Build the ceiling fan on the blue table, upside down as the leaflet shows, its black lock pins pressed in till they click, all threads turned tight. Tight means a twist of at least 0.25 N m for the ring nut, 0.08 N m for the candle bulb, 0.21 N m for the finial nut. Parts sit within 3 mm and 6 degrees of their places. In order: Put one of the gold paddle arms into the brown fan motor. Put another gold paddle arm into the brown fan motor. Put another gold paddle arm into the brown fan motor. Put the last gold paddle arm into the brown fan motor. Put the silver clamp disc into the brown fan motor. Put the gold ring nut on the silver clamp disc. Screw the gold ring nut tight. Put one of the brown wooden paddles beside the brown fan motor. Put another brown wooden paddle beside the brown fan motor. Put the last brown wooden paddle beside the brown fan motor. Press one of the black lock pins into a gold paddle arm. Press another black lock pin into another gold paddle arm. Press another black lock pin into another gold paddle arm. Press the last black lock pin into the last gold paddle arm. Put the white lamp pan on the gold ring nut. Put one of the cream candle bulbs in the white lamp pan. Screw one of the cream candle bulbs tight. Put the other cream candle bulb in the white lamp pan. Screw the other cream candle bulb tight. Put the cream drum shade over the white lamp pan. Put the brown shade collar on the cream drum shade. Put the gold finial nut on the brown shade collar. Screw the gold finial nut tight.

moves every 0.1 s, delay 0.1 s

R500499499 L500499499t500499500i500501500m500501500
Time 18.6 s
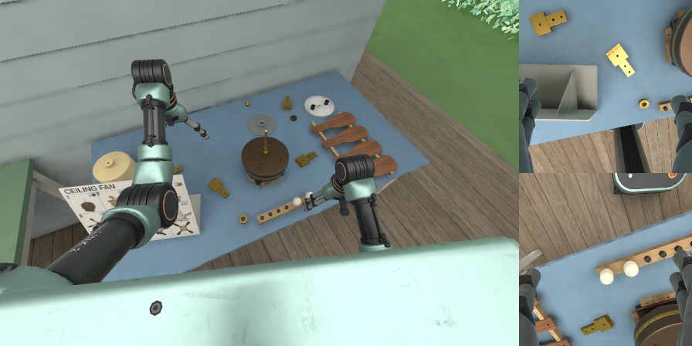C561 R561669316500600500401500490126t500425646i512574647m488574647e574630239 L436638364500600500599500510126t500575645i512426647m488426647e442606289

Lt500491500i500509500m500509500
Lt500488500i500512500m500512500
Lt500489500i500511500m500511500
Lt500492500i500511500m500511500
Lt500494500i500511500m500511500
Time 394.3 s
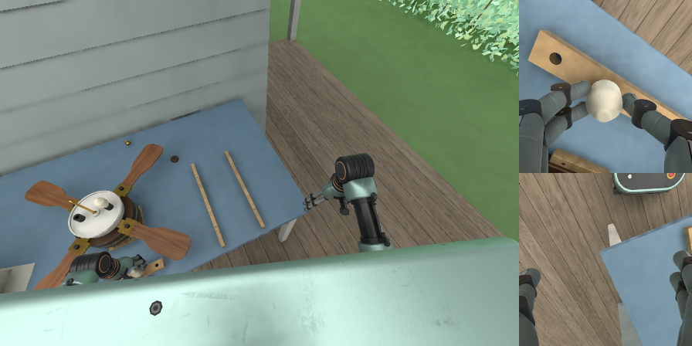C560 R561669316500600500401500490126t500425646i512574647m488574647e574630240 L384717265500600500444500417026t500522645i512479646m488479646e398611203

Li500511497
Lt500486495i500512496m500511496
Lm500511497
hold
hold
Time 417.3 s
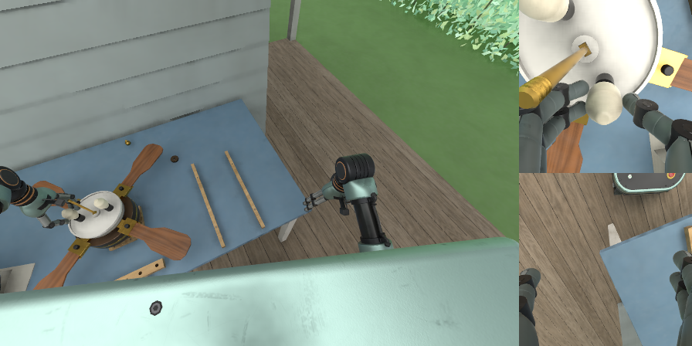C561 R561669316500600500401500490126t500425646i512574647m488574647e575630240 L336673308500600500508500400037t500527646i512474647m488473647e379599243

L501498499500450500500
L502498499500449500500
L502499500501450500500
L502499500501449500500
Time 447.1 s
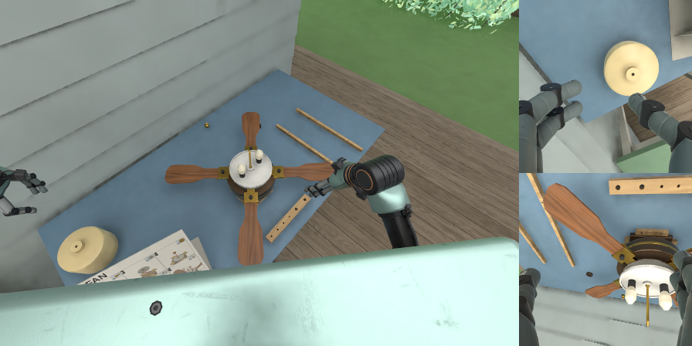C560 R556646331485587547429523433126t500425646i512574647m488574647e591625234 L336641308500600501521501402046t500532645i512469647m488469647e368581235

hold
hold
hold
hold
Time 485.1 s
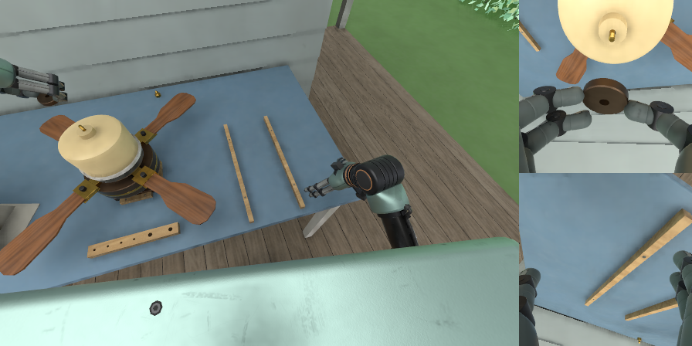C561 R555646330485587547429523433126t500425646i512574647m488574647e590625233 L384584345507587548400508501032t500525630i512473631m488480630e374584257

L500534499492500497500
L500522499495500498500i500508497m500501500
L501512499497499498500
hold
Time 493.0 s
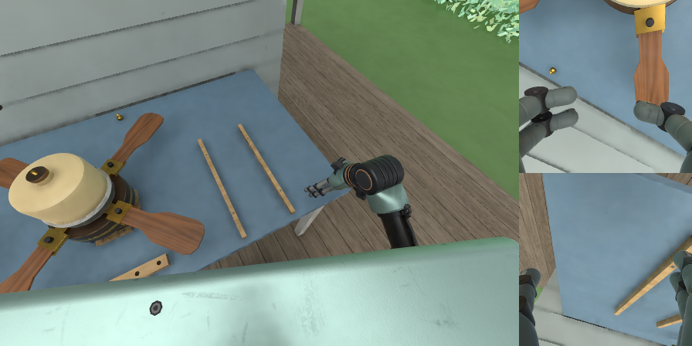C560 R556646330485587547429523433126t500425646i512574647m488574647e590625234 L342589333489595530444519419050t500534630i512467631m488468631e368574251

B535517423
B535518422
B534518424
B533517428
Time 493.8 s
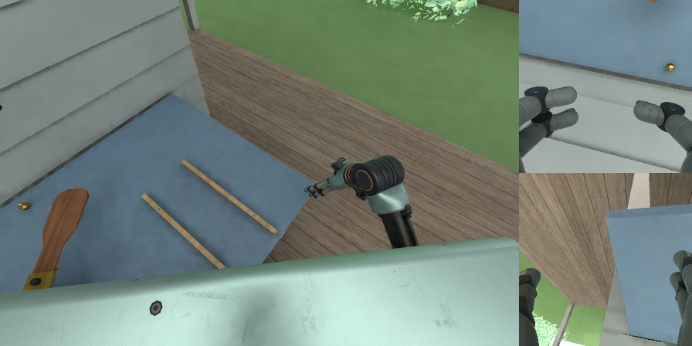C561 R556646330485587546429523433126t500425646i512574647m488574647e590624233 L342589333488595529444518419050t500534630i512467631m488468631e368574250

B514508468
B509505480
B504503491
hold
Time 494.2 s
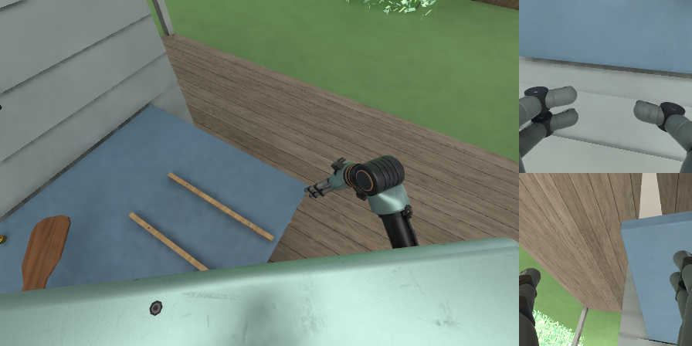C561 R556646330485587547429523433126t500425646i512574647m488574647e590624233 L342588333488595529444518419050t500534630i512467631m488468631e368574249

hold
hold
hold
hold
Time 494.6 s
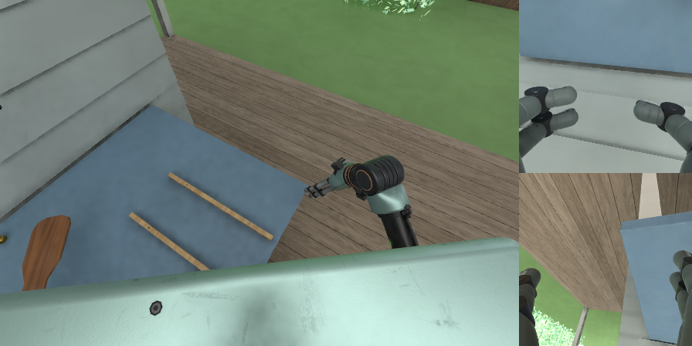C560 R555646330485587547429523433126t500425646i512574647m488574647e590625234 L342588333488595530444519419050t500534630i512467631m488468631e368574251

hold
hold
L495507493499496500500t500497499i500504499m500503499
L489518488497492500500t500498500i500502500m500501500
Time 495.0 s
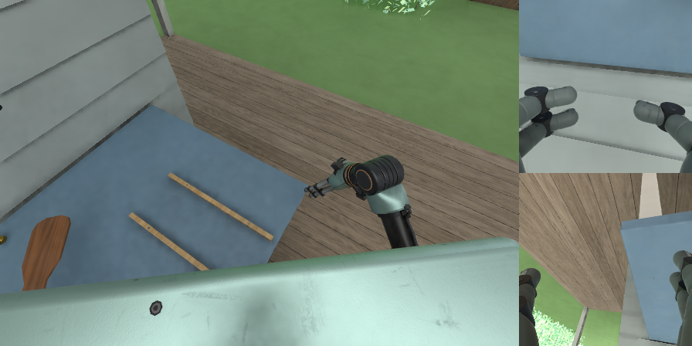C561 R555646330485587547429523433126t500425646i512574647m488574647e590625233 L341590332488595529446518418048t500533630i512468631m488468631e367574249

L482529483495488500500t500495499i500504499m500504499
L477537480495485500500t500500501i500501500m500501500
L473541478495484500500t500499500i500501500m500501500
L472542476495483501500
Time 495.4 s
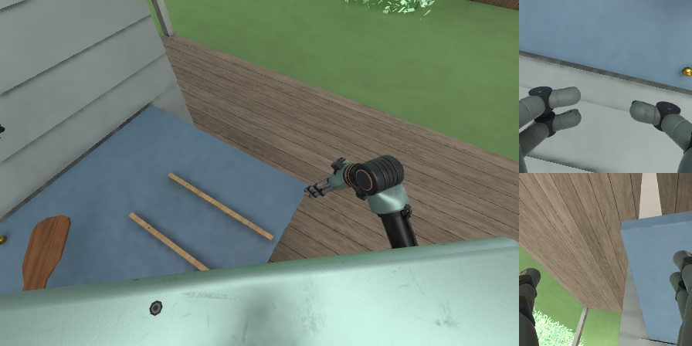C561 R555646330485587547429523433126t500425646i512574647m488574647e590625234 L331606324483597518465511407044t500531630i512471631m488470631e366574242

L472542475496483502500
L472542473497484503500
L472542472498485504500
L473540473499486505500
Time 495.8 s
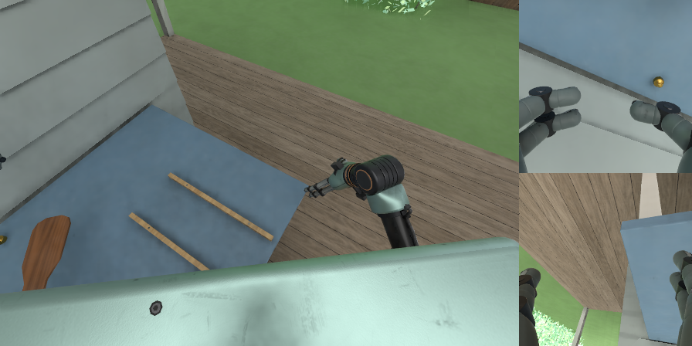C560 R555646330485587547429523433126t500425646i512574647m488574647e590625234 L318625313476597508488506401043t500530630i512471631m488470631e366574236

L473540471500486505500
L474539470500487506500
L474538468501488507500
L475538468503488507500
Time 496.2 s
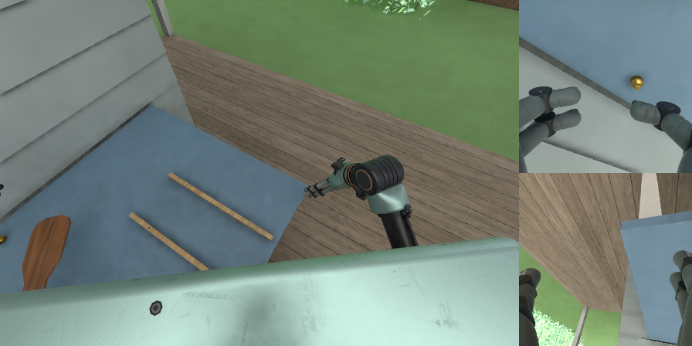C560 R555646330485587547429523433126t500425646i512574647m488574647e590625234 L305643300467594503508506400043t500530630i512471631m488470631e366576231

L476535468504490507500
L479533470504492507500
L484525475504494506500
L490517483503496504500
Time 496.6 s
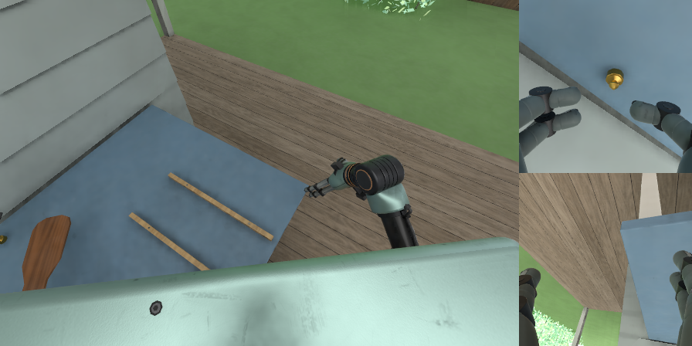C560 R556646330485587547429523433126t500425646i512574647m488574647e590625234 L295657288458591504520513403043t500530630i512471631m488470631e367578227

L495508491
L500502497
hold
hold
hold
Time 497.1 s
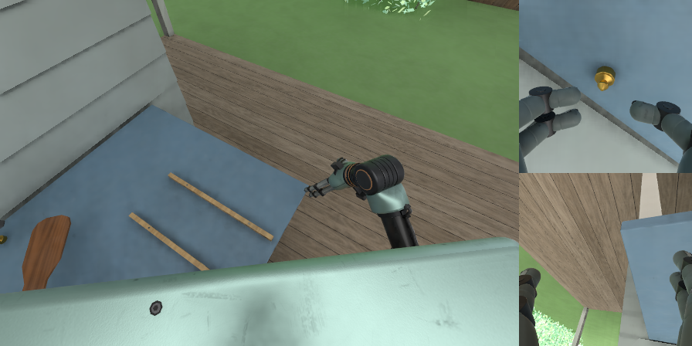C560 R555646330485587547429523433126t500425646i512574647m488574647e590625234 L294660285456590504521514403043t500530630i512471631m488470631e368580226

L501498499
L499501499
L496508500501499500500
L493516500
L489522500
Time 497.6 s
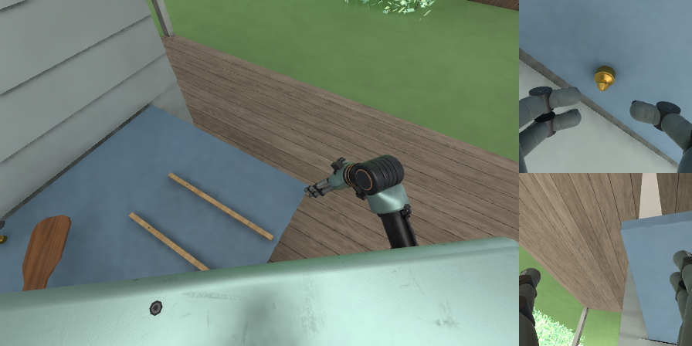C560 R555646331485587547429523433126t500425646i512574647m488574647e589625234 L292663286457590504522515404043t500530630i512471631m488470631e370585229

L488524501500500501500
L490523501
L493516501
L496510500
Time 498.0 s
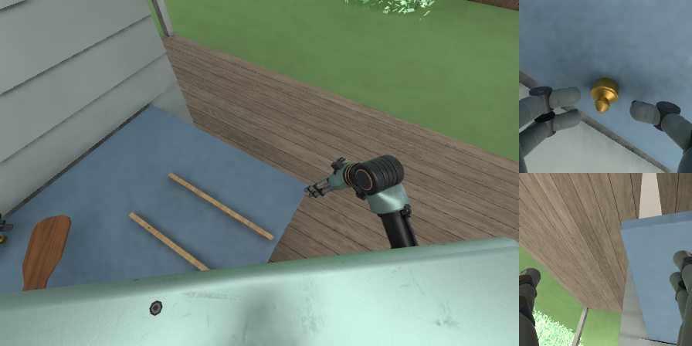C560 R556646330485587547429523433126t500425646i512574647m488574647e590625234 L287673286457590504522515404043t500530630i512471631m488470631e375592243

L498504499
hold
hold
hold
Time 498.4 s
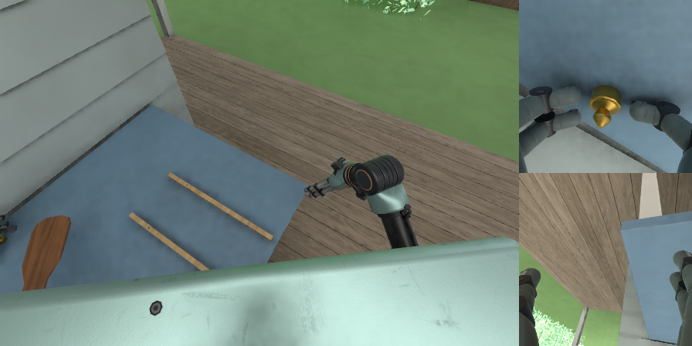C560 R555646330485587547429523433126t500425646i512574647m488574647e589625234 L286675286456590504522515404042t500530629i512471631m488470631e375592246

Lt500492501i500508500m500509500
Lt500488501i500512500m500512500
Lt500489500i500512500m500512500
Lt500493500i500505500m500506500
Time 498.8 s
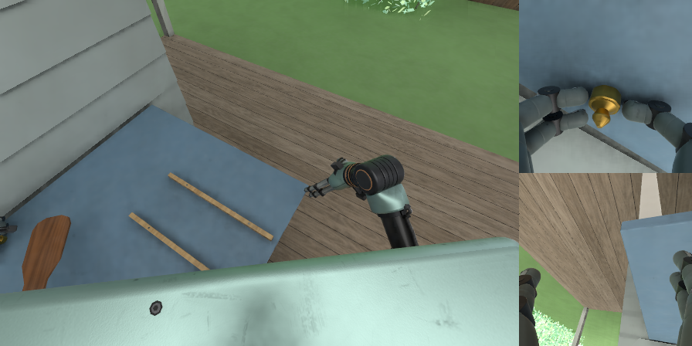C560 R555646330485587547429523433126t500425646i512574647m488574647e590625234 L286675286456590504522515404023t500520630i512480631m488481631e375592246

Lt500506500i500500499m500506500
Lt500505499i500503499m500501499
Lt500501498i500505498m500502498
Lt500494497i500509497m500506497
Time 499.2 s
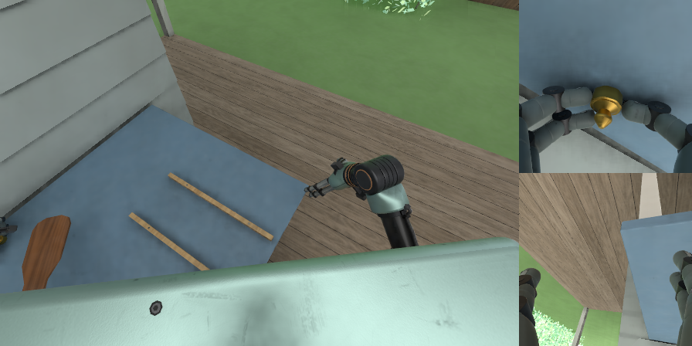C560 R555646330485587547429523433126t500425646i512574647m488574647e590625234 L286675286456590504522515404023t500523629i512482631m488485630e375592246

L501499499t500493497
Lt500496499i500506499m500503500
Lt500495498
Li500507498
Lm500502500
L501498499m500502499
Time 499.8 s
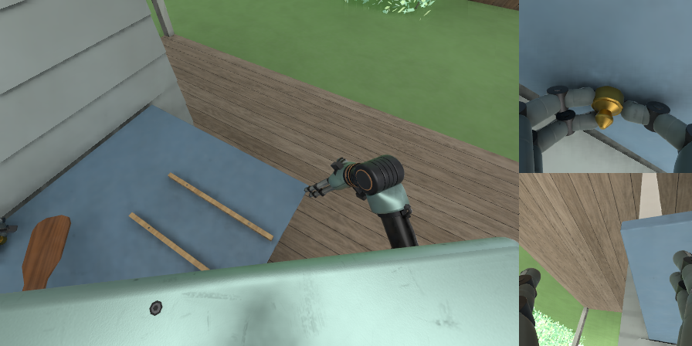C560 R555646330485587547429523433126t500425646i512574647m488574647e590625234 L286675286456590504522515404019t500522629i512483631m488488629e375592246

L501497499t500494497i500507497
L501495499t500493497m500502499
L500492499t500492497i500509496m500504499
L501490499i500510496
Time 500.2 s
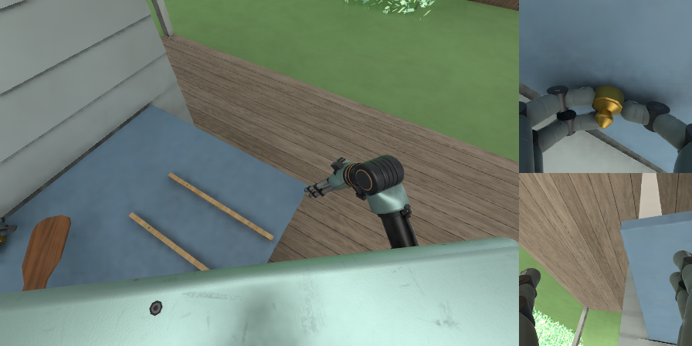C560 R555646330485587547429523433126t500425646i512574647m488574647e590625234 L286674286456590504522515404018t500522629i512483631m488489629e375592244

L504488499t500491496
L507484499
L510479498
L513474500500499499500
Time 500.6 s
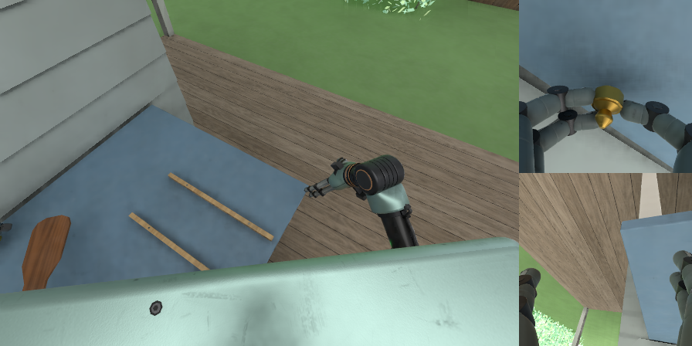C561 R556646330485587547429523433126t500425646i512574647m488574647e590625234 L289668286456590504522515404018t500521630i512483631m488490629e372589235

L514470503499496498500i500511495
L516463509497492498500
L518457517496486496500
L520452524497482496500
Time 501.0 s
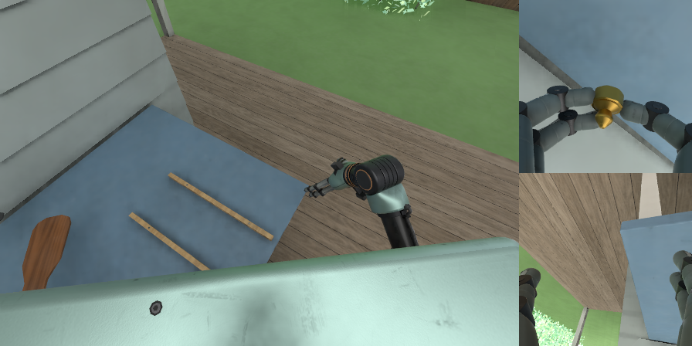C560 R556646331485587547429523433126t500425646i512574647m488574647e590625234 L295653290459591496534511407018t500521630i512483631m488490629e369583232

L521450528499480497500
L521451527501480499500
L520454525503481500500
L516461520503484500500
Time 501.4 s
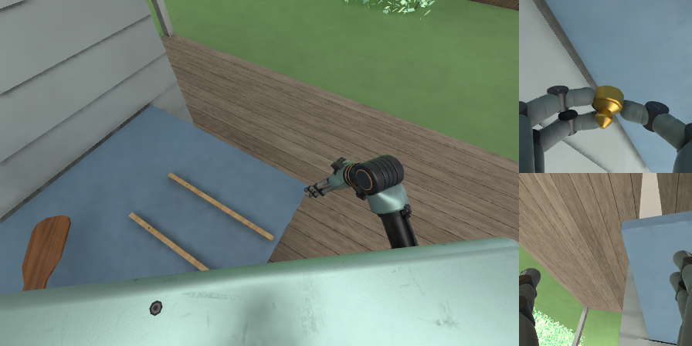C561 R556646330485587547429523433126t500425646i512574647m488574647e590625233 L304633301464592485560511421018t500521630i512483631m488490629e370583244

L512471514502488500500
L508482509501493501500
hold
L502498500500499500500
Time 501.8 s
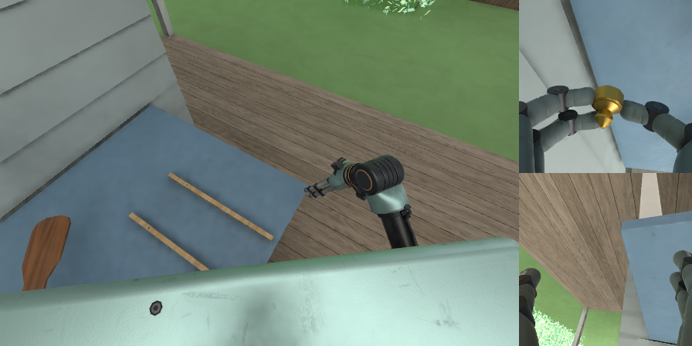C561 R555646330485587547429523433126t500425646i512574647m488574647e590625233 L307625306465592483569513429018t500521630i512483631m488490629e371583250

hold
L501498499
R501498499 L501496499
R501492499e499493501 L501491499e500492499
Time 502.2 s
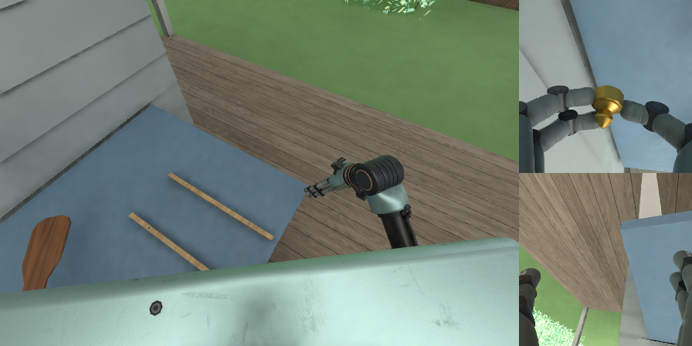C561 R555646330485587547429523433126t500425646i512574647m488574647e590625234 L307624306466592483569512429018t500521630i512483631m488490629e371583251

R501484500e499484501 L501483499e500484499
R502478500e500479501 L501476498e500479500
R502473499e502478504 L502471498e499477500
R501473499e502479503 L501472499e500477501
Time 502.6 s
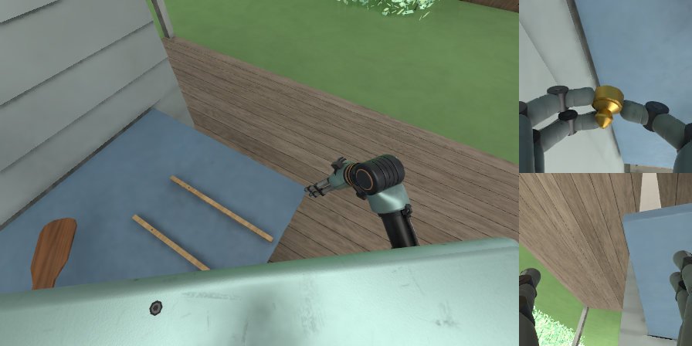C561 R556645330485587547429523433126t500425646i512574647m488574647e591625234 L307623306466592483569512429018t500521630i512483631m488490629e371582250

R501478499e499480501 L501477500e500479501
R501480499e499481500 L502480499e501481501
R501480499e499480500 L501479499e500480500
R501480499e499480500 L501479499e500480500
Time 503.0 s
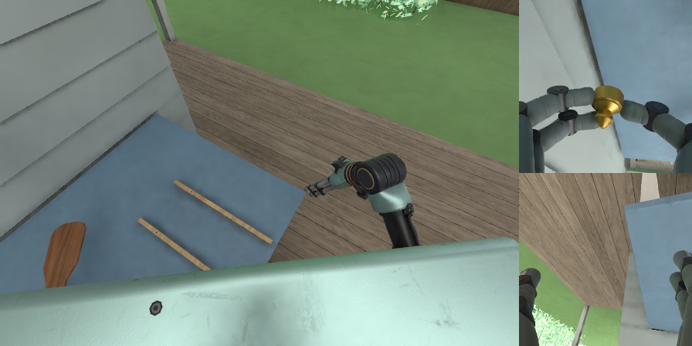C561 R555644330485587547429523433126t500425646i512574647m488574647e591625234 L307623306466592483569512429018t500521630i512483631m488490629e371582251

R501480499e499480500 L502479499e501480501
R501484499e497480498 L502483499e501482500
R502492499e497487497 L501490499e501488500
L501496499
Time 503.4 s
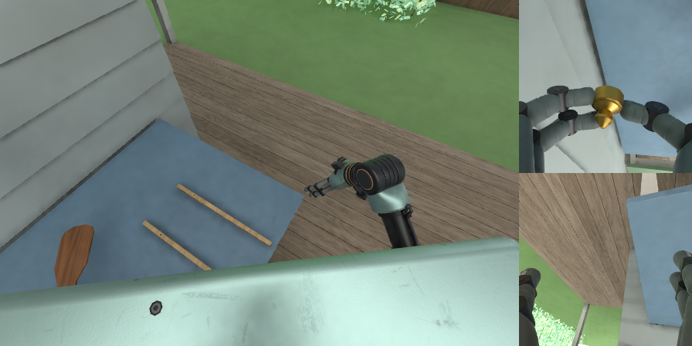C560 R555646330485587547429523433126t500425646i512574647m488574647e590625234 L307625306466592483569513429018t500521630i512483631m488490629e371583251

hold
hold
hold
R501499499
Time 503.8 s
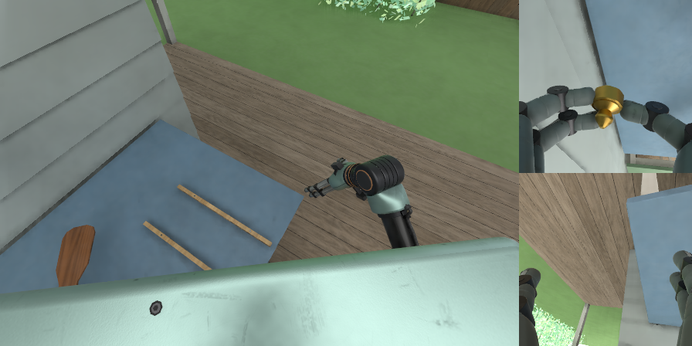C561 R556646330485587547429523433126t500425646i512574647m488574647e590625233 L307625306466592483569512429018t500521630i512483631m488490629e371583251

B498497504
B492490512
B485482523
B478473533
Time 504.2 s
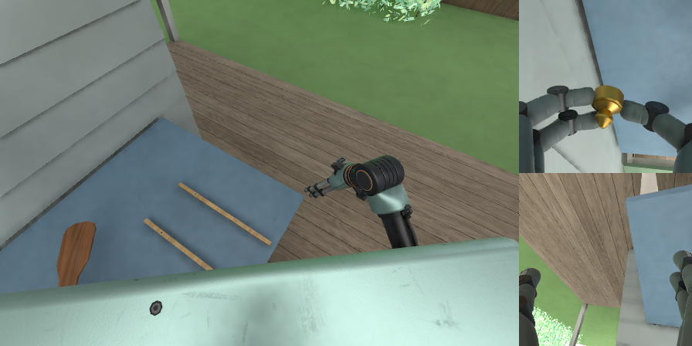C561 R556646329485587546429523433126t500425646i512574647m488574647e592624231 L308626305466592482569512429018t500521630i512483631m488490629e373583249

B473465542
B468459550
B465454556
B462449562
